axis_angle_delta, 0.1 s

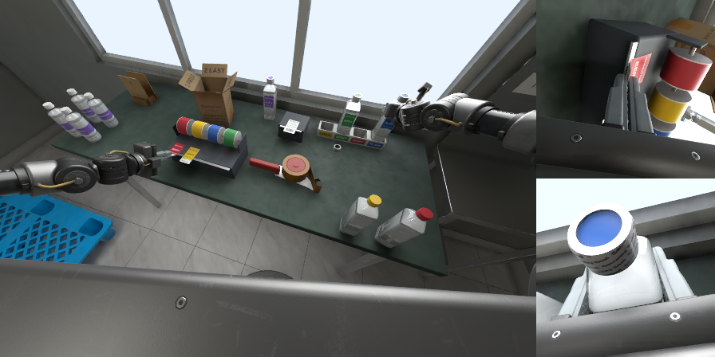R 793 -457 969, 84 -21 -50, -25 -97 -1, 53. L 571 424 890, 79 -23 -57, 55 -16 82, 0. Base. Camera 121 4 1428, 56 4 -83, 6 -100 0

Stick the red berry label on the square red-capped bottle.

right position: 0.0 0.1 -1.4; gripper: 4.4
left position: -0.4 0.2 1.4; rotation: -0.13 0.11 -0.98 0.1
base: 0.0 0.0 0.0
